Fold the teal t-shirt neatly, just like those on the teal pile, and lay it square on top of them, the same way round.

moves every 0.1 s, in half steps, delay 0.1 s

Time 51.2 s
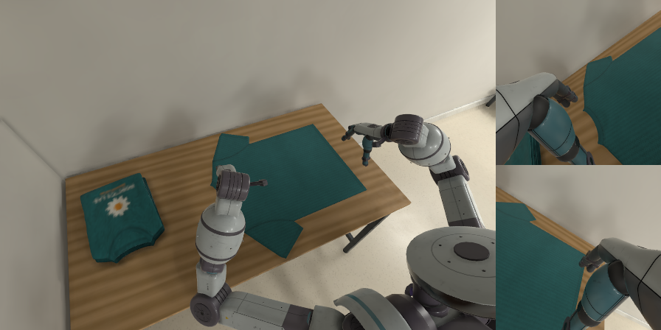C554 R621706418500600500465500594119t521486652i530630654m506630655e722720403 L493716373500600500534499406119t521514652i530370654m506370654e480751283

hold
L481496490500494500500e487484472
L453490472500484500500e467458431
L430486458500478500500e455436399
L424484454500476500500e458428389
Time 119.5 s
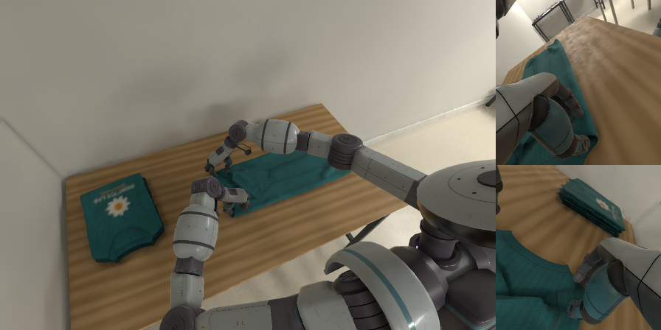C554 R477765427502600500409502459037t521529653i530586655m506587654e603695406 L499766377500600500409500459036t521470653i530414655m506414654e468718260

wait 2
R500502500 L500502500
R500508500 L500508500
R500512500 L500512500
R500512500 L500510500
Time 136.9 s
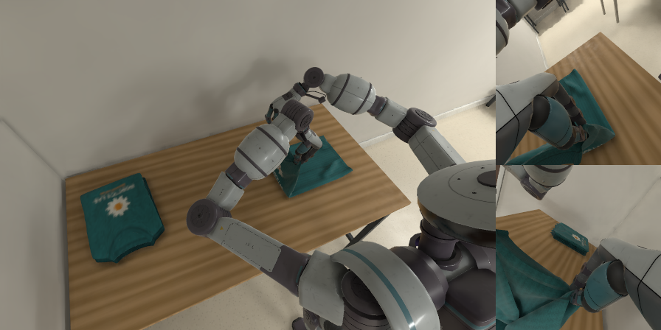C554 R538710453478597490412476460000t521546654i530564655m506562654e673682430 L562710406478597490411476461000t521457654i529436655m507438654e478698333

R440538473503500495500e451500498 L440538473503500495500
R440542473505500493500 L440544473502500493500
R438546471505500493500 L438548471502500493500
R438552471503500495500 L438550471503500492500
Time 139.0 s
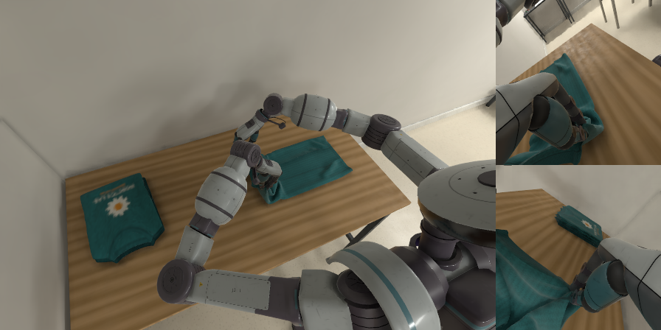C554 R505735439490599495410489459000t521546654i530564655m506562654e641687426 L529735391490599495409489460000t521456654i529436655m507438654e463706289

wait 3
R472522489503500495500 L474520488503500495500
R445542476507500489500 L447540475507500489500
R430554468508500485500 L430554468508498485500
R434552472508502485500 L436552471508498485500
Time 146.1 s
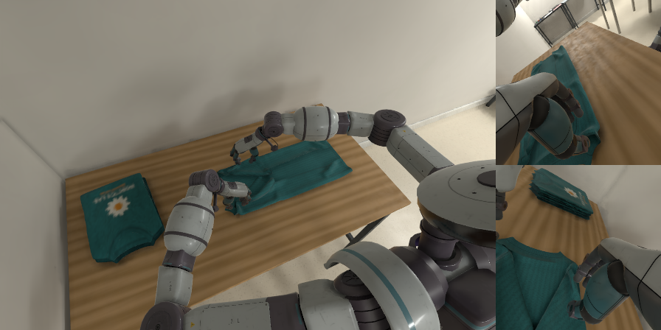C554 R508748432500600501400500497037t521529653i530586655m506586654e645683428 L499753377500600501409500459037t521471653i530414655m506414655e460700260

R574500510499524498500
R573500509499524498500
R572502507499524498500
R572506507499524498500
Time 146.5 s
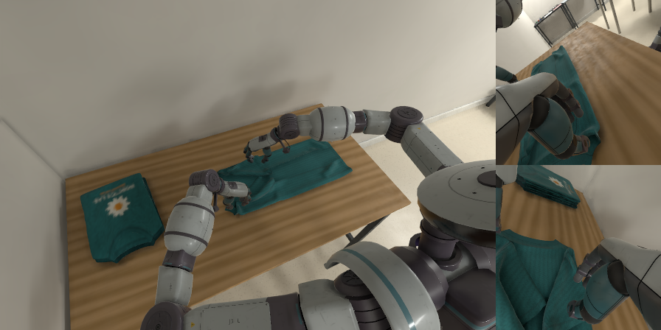C554 R523748434500600500401500515037t521529653i530586655m506586654e662681430 L499753377500600501409500459037t521471653i530414655m506414655e460701260

R570508506500524500500e567498501
R562510505500522500500
R551512504500518500500
R535516501499512498500
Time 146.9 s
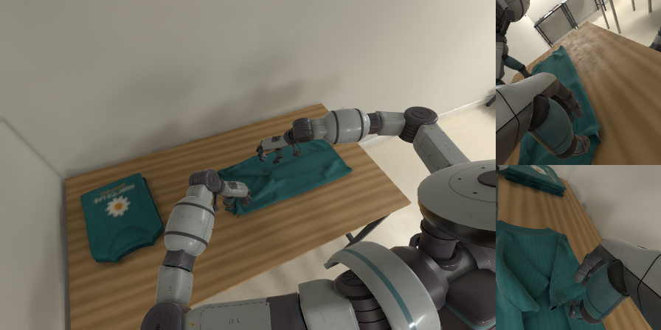C554 R537749435499600500405499531037t521529653i530586655m506586654e676681430 L499753377500600501409500459037t521471653i530414655m506414655e460700260

R521514500499508498500
R508508501
R503502500502502499500
R500500500
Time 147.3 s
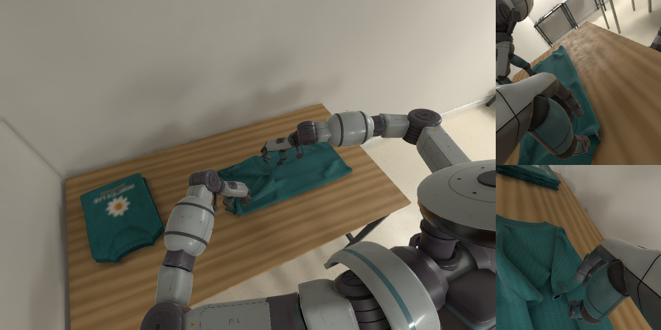C554 R541752435500600500407500536037t521529653i530586655m506586654e681683430 L499753377500600501409500459037t521471653i530414655m506414655e460700260

hold
hold
R499502498500496500500
R496504495500490500500
R496508493500482500500
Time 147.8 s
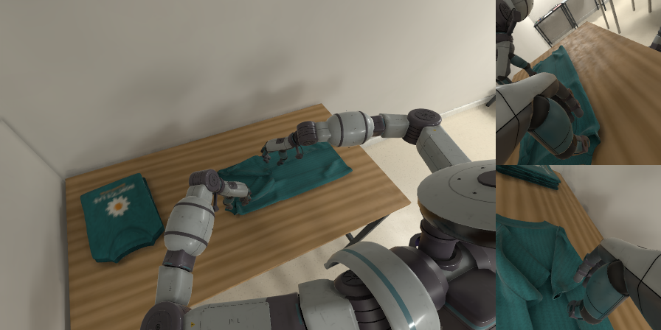C554 R541752435500600500406500535037t521529653i530586655m506586654e680683430 L499753377500600500409500459037t521471653i530414655m506414655e460700260

R495510491498478501500
R494514490498472501500e494494502
R494516490499468498500
R495518491500468500500
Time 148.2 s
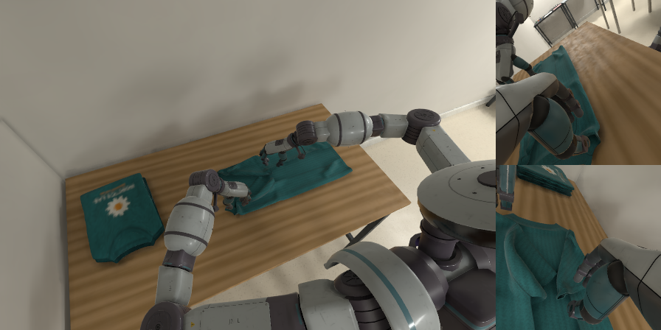C554 R540754433500600500402500520037t521529653i530586655m506586654e680682430 L499753377500600501409500459037t521471653i530414655m506414655e460701260

R496518493500468500500
R496522493498468501500
R498520494497468500500
R499522496499468498500
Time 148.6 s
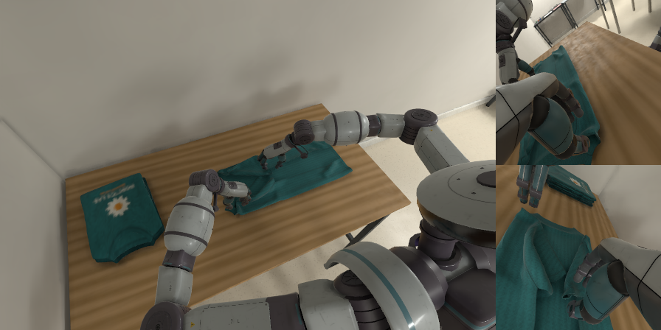C554 R539758431500600500400500497037t521529653i530586655m506586654e677683430 L499753377500600501409500459037t521471653i530414655m506414655e460701260

R497522497500468500500
R497522497500468500500e480520496
R499522498499470498500e480518496
R499520498499480498500e483514496
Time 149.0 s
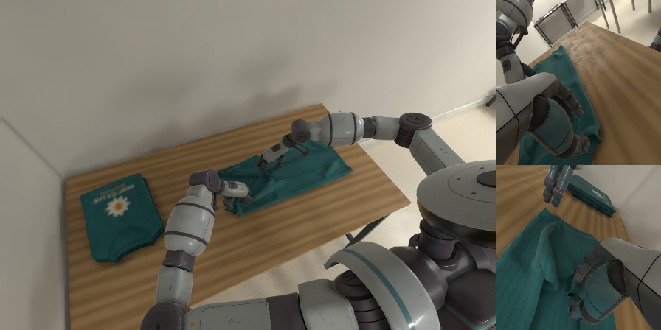C554 R539762430500600500403500475037t521529653i530586655m506586654e674688429 L499753377500600500409500459037t521471653i530414655m506414655e460701260

R500520497e492512497
R501512502500498500500e499506498
R503510500
R500506500
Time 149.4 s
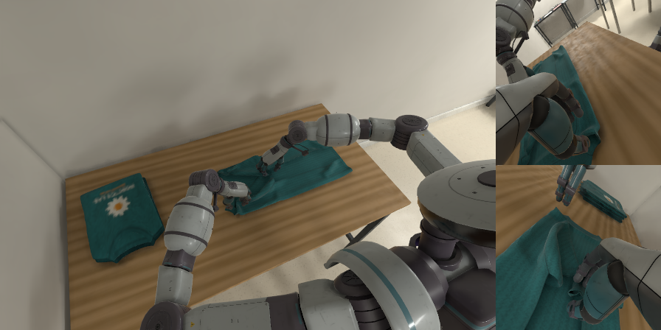C554 R538766430500600500406500466037t521529653i530586655m506586654e672690429 L499753377500600500409500459037t521471653i530414655m506414655e460700260

hold
hold
hold
hold
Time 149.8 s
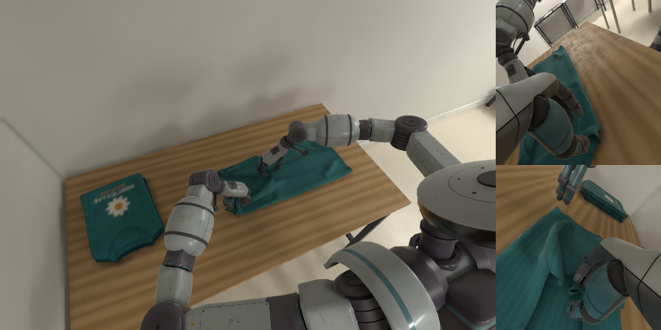C554 R538767430500600500406500466037t521529653i530586655m506586654e672691429 L499753377500600501409500459037t521471653i530414655m506414655e460700260

Rt500502500i500498500m500499500
Rt500505500i500495500m500495500
Ri500495500
Rt500505500i500495500m500495500
Rt500504500i500495500m500495500
Rt500504500i500495500m500495500
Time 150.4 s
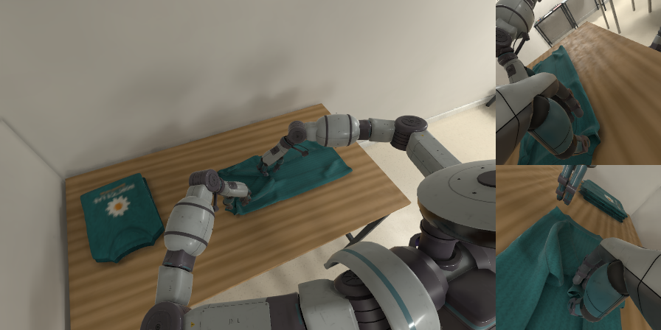C554 R538767430500600500406500466027t522534653i530581655m506582654e672690429 L499753377500600500409500459037t521471653i530414655m506414655e460700260

Rt500504500i500495500m500495500
Rt500504500i500495500m500495500
Rt500504500i500495500m500495500
Rt499504500i500494500m500495500
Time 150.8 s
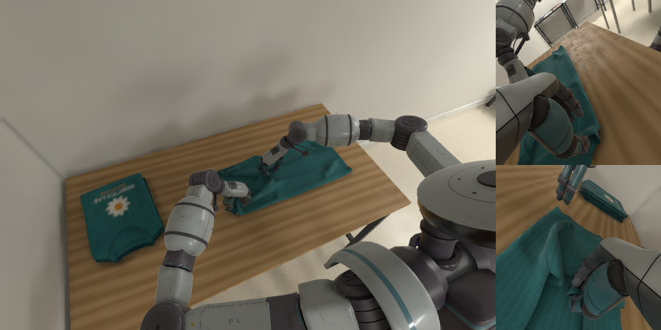C554 R538767430500600500406500466016t522539653i530576655m506576654e672690429 L499753377500600500409500459037t521471653i530414655m506414655e460700260

Rt499504500i500494500m500495500
Rt500505500i500494500m500495500
Rt500505500i500494500m500495500
Rt500505500i500494500m500495500
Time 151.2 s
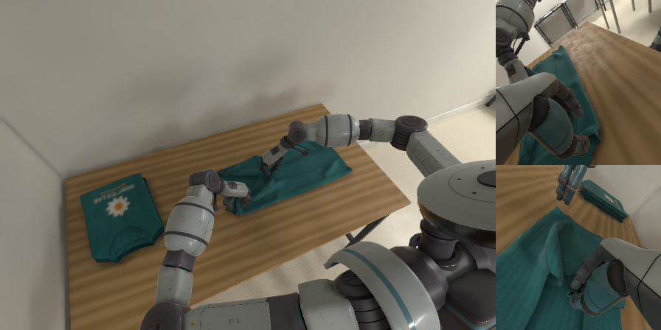C554 R538767430500600500406500466005t521544653i530569655m506569655e672690429 L499753377500600500409500459037t521471653i530414655m506414655e460700260

Rt500505500i500493499m500495500
Rt500505500m500495500
Rt500506500m500495500
Rt500503499m500499500
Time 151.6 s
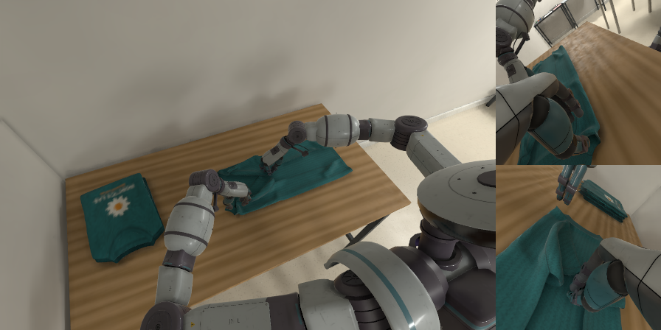C554 R538767430500600500406500466000t521547654i530565656m506564655e672690429 L499753377500600501409500459037t521471653i530414655m506414655e460700260

Rt502516494i499488495m500495497
Rt504529489i499480492m501491495
Rt505538483i498475488m501488493
Rm501489494
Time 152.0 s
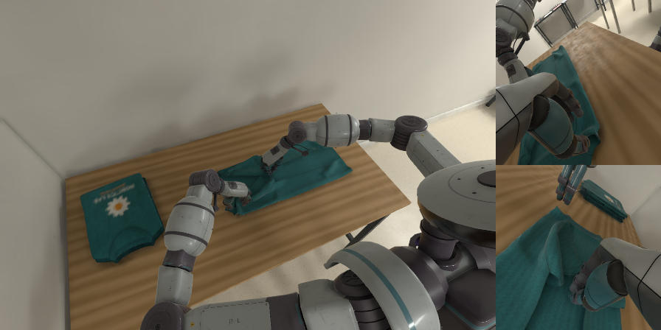C554 R538767430500600500406500466000t520548654i529562655m506561654e672690429 L499753377500600501409500459037t521471653i530414655m506414655e460700260

hold
hold
hold
hold
hold
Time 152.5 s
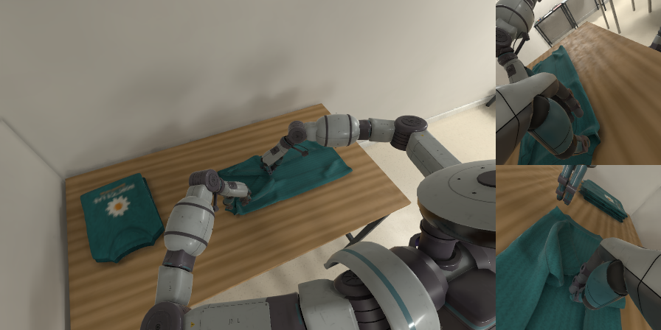C554 R538767430500600500406500466000t519552653i531560654m504560654e672690429 L499753377500600500409500459037t521471653i530414655m506414655e460700260

hold
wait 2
Rt507532485
hold
R500494500
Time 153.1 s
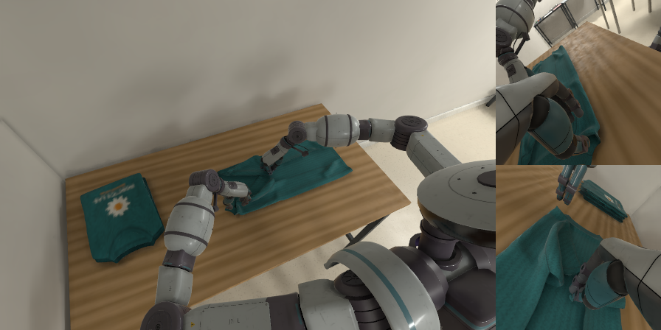C554 R538767430500600500406500466000t519553653i531560654m504560654e672691429 L499753377500600501409500459037t521471653i530414655m506414655e460700260

R494482500 L501498502498498501500
R490470501500502500500 L502498506
R485464505500504500500 L505498509498498501500
R482464507501504502500 L506498510498498501500
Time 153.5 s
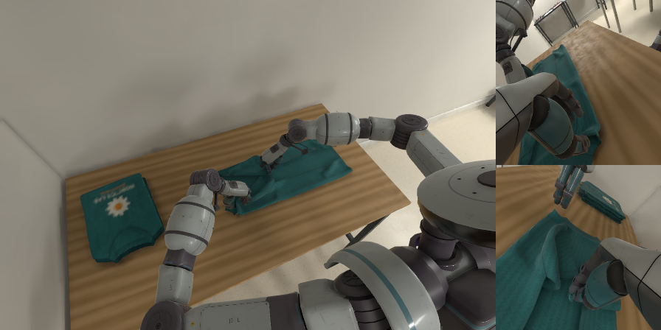C554 R538763430500600499406500466000t519553653i531560654m504560654e671689429 L499753378500600500409500458037t521471653i530414655m506414655e460701260

R481464508 L508498512498496501500
R479464510500504500500e485476505 L509498513500494503500
R476462515500506500500e478472505 L513500518498490504500
R470458520500508500500 L518500524495486507500
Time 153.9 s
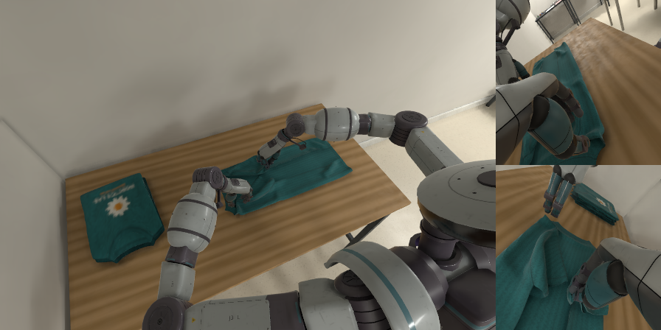C554 R533755432500600500405500469000t519553653i531560654m504560654e669686430 L501752381498600499411498455037t521471653i530414655m506414655e461702263

R465458527500510500500 L523500533495484507500
R462456535500510500500 L525498539497484508500e503510540
R458458541501510502500 L529500543497486508500e505512546
R460462539501510502500 L531502545497484508500
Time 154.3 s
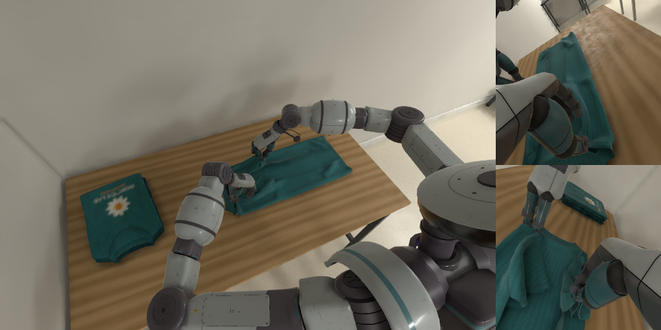C554 R526746438500600500403500475000t519553652i531560654m504560654e663681430 L506752387493600494417491446037t521471653i530414655m506414655e461704269

R463468540500510500500 L529502546497484508500
R468478540500510500500 L529502546495484507500
R471484540503510500500 L533506548497482505500
R475490542503508500500e469488498 L537510550497480505500
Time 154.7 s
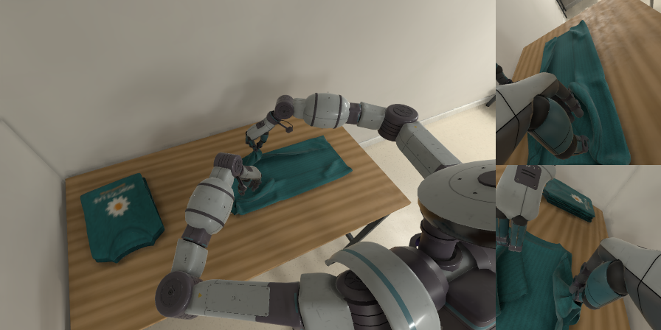C554 R519741447500600499402500482000t519553652i531560654m504560654e655678430 L512753396489599490424485437037t521471653i530414655m506414655e463708281

R475490542501508502500e466492497 L539514551495478507500
R477492544501508502500e468494496 L538518554495478507500
R477494541501508502500e469496495 L537522553495478507500
R482494537501508502500 L533520545495478507500
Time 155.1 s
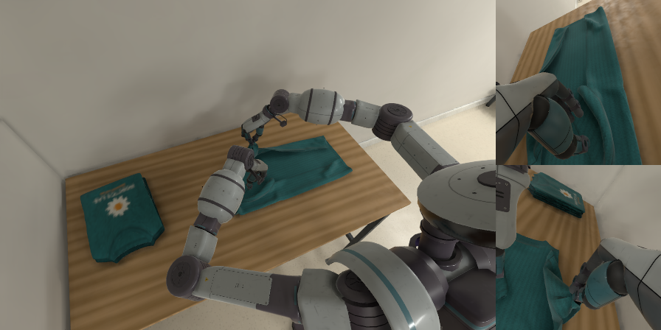C554 R514739455500600500401500488000t519553652i531560654m504560654e648676429 L519756407487598484435479427037t521471653i530414655m506414655e467713293

R488496526500508500500 L524520532495478507500
R493496516502506499500 L517516520495482504500
L509510508498490501500
hold
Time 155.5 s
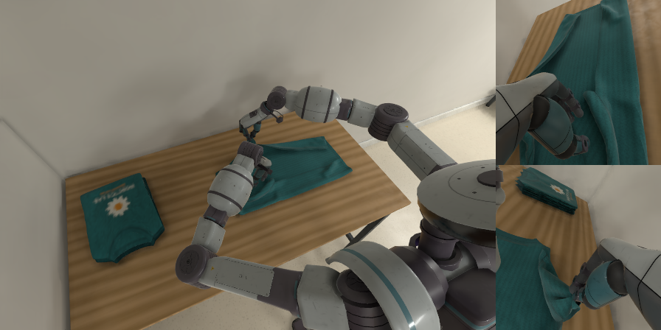C554 R512738460500600500400500492000t519553652i531560654m504560654e644676428 L524760413486597478447474419037t521471653i530414655m506414655e472717302

R500500500501500502500 L499500498501500502500
R500500500
hold
hold
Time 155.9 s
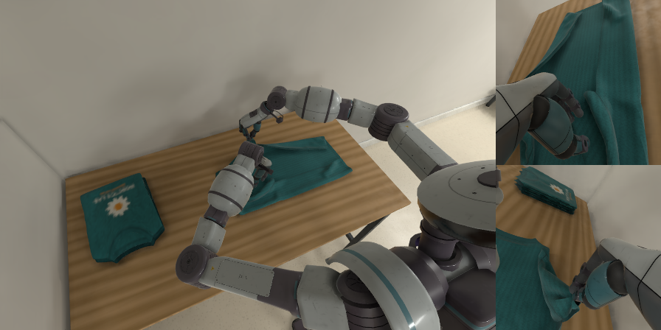C554 R511738460500600500400500492000t519553652i531560654m504560654e644676428 L524760413486597478447474419037t521471653i530414655m506414655e472717303

hold
hold
hold
hold
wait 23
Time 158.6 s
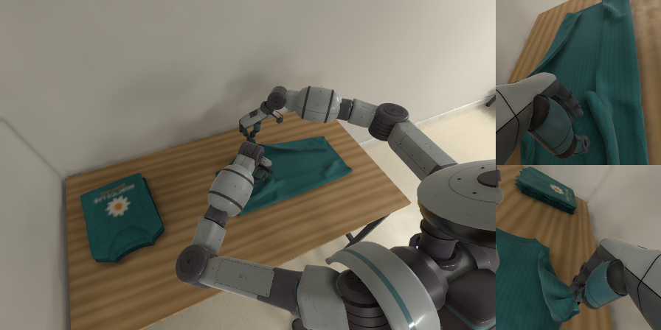C554 R511738460500600500400500492000t519553653i531560654m504560654e644676428 L524760413486597478447474419037t521471653i530414655m506414655e472717303

hold
L501512502
L501522502
L500526500
L500522500
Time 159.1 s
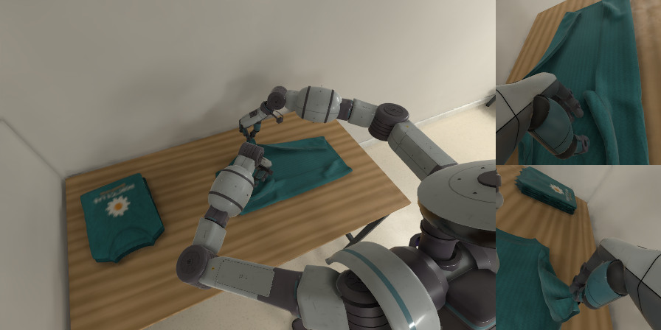C554 R512738460500600500400500492000t519553653i531560654m504560654e644676428 L524762413486597478447474419037t521471653i530414655m506414655e472718302

L500516500
L498512501
L498508501
L498506501
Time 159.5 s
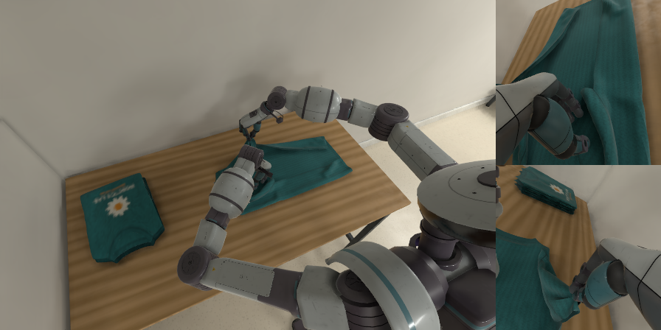C554 R511738460500600500400500492000t519553653i531560654m504560654e644676428 L524766413486597478447474419037t521471653i530414655m506414655e473719302

L497502503500496500500
L494500502500492500500
L494500502500492500500
L493500504500492500500
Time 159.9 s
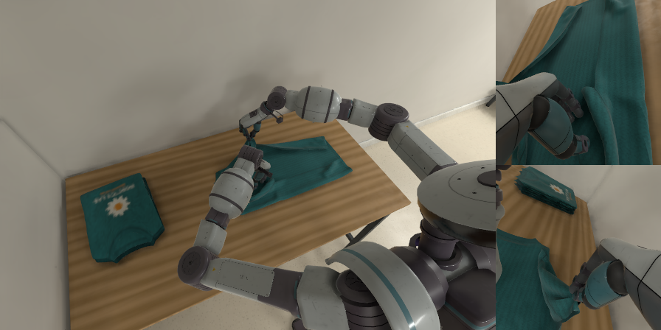C554 R511738460500600500400500492000t519553653i531560654m504560654e644676428 L524766413487597478450474418037t521471653i530414655m506414655e473719302

L490500506500490500500
L487500509500490500500
L484500509500492500500
L484500509500492500500
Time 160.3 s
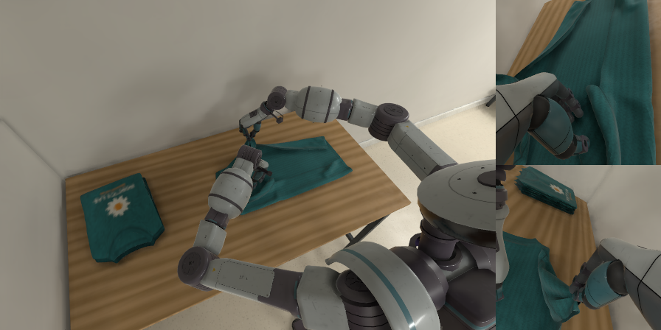C554 R511738460500600500400500492000t519553653i531560654m504560654e644676428 L522767414488597477455474415037t521471653i530414655m506414655e473719302

L482500510501492502500
L482500510501492502500
L488500508500494500500
hold
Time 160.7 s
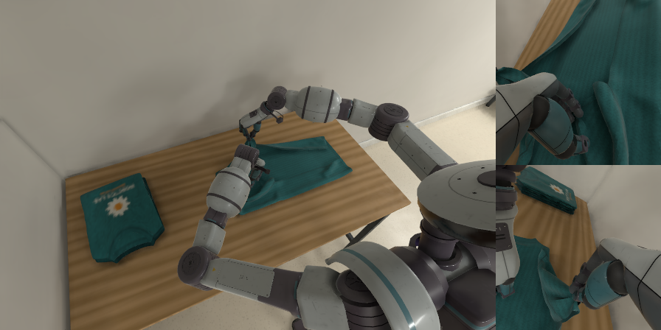C554 R511738460500600500400500492000t519553653i531560654m504560654e644676428 L518767416489597476460474412037t521471653i530414655m506414655e473719302

hold
hold
hold
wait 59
L503494497504500505500e495492497
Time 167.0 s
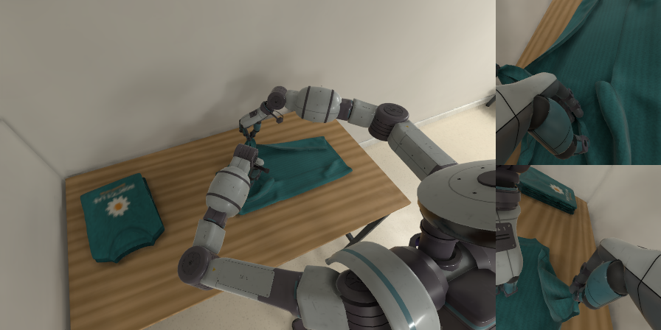C554 R511738460500600500400500492000t519553653i531560654m504560654e644676428 L518767417490597476461474412036t521471653i530414655m506414655e473719302

L508488494506500510500
L509488492507500515500
L512492492506500513500
L512498492506500513500
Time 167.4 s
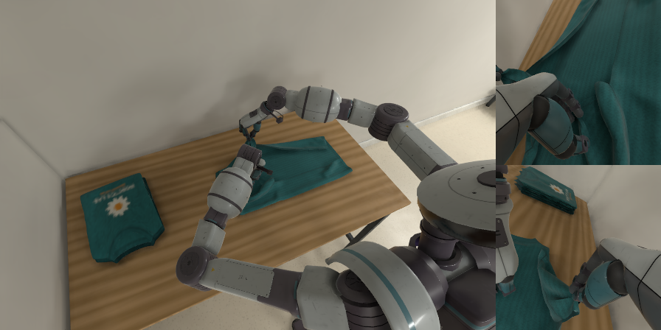C554 R511738460500600500400500492000t519553653i531560654m504560654e644676428 L518765416484596479463475411036t521471653i530414655m506414655e472718301

L513502491506500513500
L513504491505500515500
L510504494506500513500
L507506496
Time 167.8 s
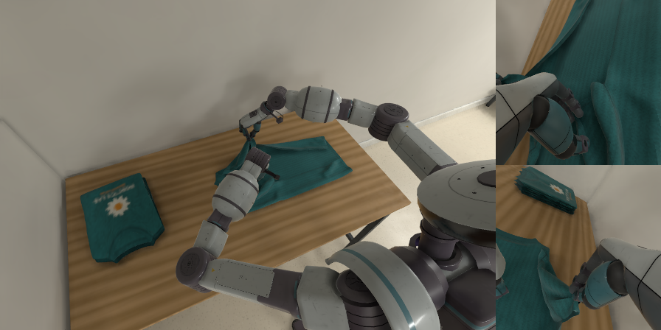C554 R511738460500600500400500492000t519553653i531560654m504560654e644676428 L521765414475595483465475410036t521471653i530414655m506414655e472718301

L502508499
L500508500
L500508500
hold
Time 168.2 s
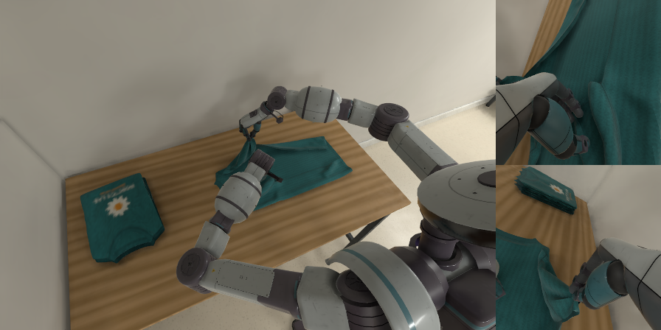C554 R511738460500600500400500492000t519553653i531560654m504560654e644676428 L521766414471595485466475409036t521471653i530414655m506414655e473719300

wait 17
Li499500500
hold
hold
hold
hold
Li501500500
hold
hold
hold
hold
hold
hold
hold
hold
hold
L500502500
hold
L500502500i500500501
L500502500
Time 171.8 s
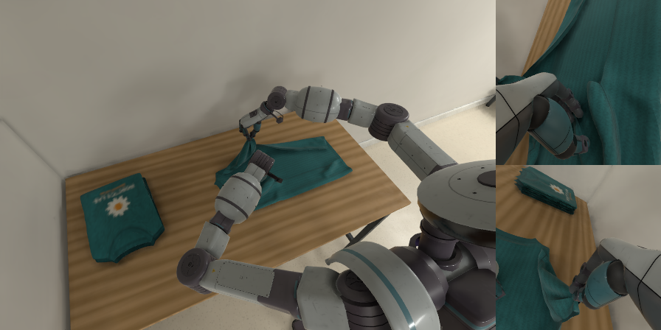C554 R511738460500600500400500492000t519553652i531560654m504560654e644676428 L521767414472595485466475409036t521471653i530414654m506414655e473719300

L500500500
hold
Li500499500
hold
Li500499499
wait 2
L494500502498498501500
L491500505498496501500
L488500508500494500500
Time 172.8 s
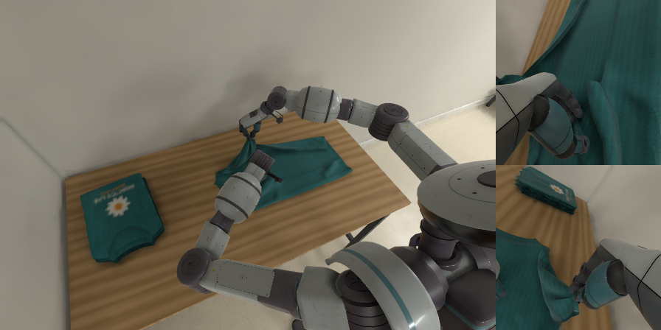C554 R511738460500600500400500492000t519553652i531560654m504560654e644676428 L521767414471595484467475409036t521471653i530414654m506414655e473719300

L488500508500494500500
L487500506500494500500
L490500506498494501500
L490500506498494501500
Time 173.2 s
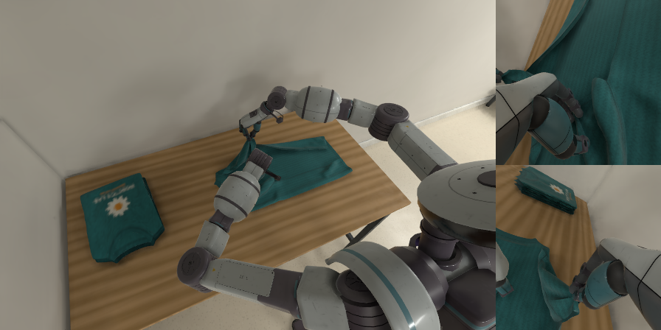C554 R511738460500600500400500492000t519553652i531560654m504560654e644676428 L518767415472595483471475408036t521471653i530414654m506414655e473719301

L488500508501494502500
L487500506501494502500
L488502505500494500500i500499501
L493500504
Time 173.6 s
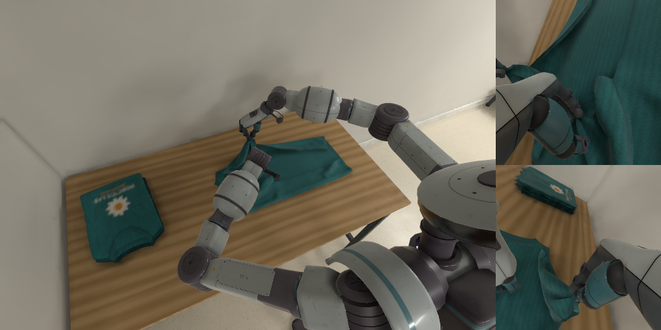C554 R512738460500600500400500492000t519553652i531560654m504560654e644676428 L516767417472594482475474407036t521471653i530414654m506414655e473719302

hold
hold
L500502500
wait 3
L495502504500498500500
L490500506500496500500i500500499
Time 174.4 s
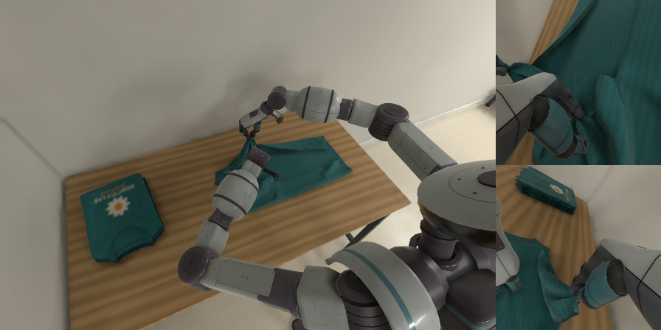C554 R512738460500600500400500492000t519553652i531560654m504560654e644676428 L515767417473594481476474406036t521471653i530414655m506414655e473719302

L488500508500496500500
L487502506500496500500
L488502508500496500500i500499500
L488500508500496500500
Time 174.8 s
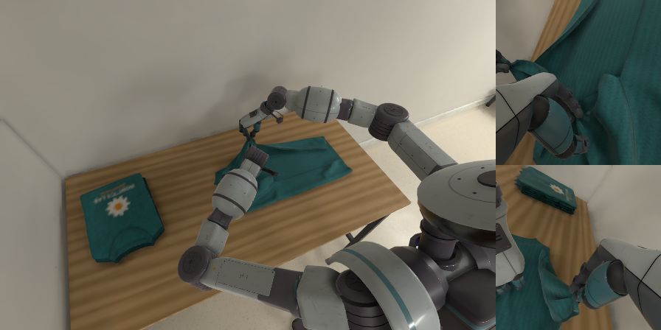C554 R511738460500600500400500492000t519553652i531560654m504560654e644676428 L513767418473594481478474406036t521471653i530414654m506414655e473719302

L488498508500496500500
L487500506501494502500
L487500506i500499501
L487502506498496501500
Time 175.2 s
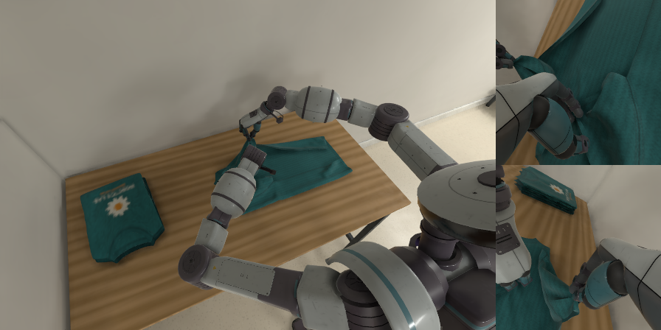C554 R512738460500600500400500492000t519553652i531560654m504560654e644676428 L511767420474594480481475405036t521471653i530414654m506414655e473719303

L488500508500496500500
L488500508500496500500
L487502506500496500500
L487500506500494500500
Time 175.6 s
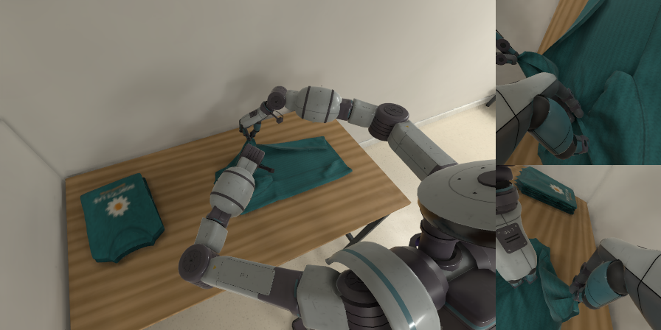C554 R512738460500600500400500492000t519553652i531560654m504560654e644676428 L509767421474594479484475405036t521471653i530414655m506414655e474719304

L488502508
L488502508500496500500
L488502508500496500500i499499500
L490500506500496500500
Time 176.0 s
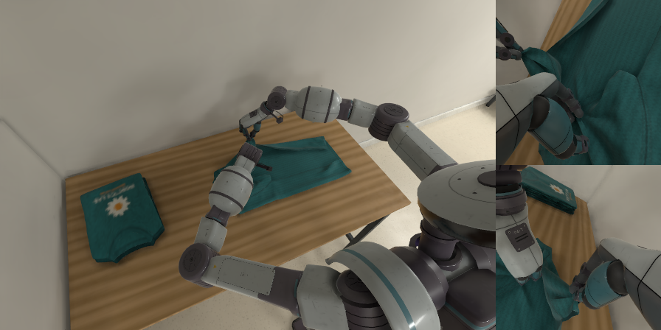C554 R512738460500600500400500492000t519553652i531560654m504560654e644676428 L506767423475594478487474404036t521471653i530414655m506414655e474719304

L493500504
Li500499500
hold
hold
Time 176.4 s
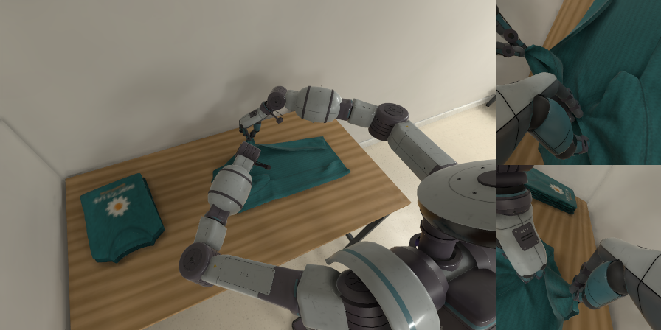C554 R511738460500600500400500492000t519553652i531560654m504560654e644676428 L505767423476594478488475404037t521471653i529414655m506414655e474719305

L500502500
hold
Li501499500
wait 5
Li499500500
Li499500500
hold
hold
Li501500500
hold
L499494498
L499484498503502497500
L496474498505504496500
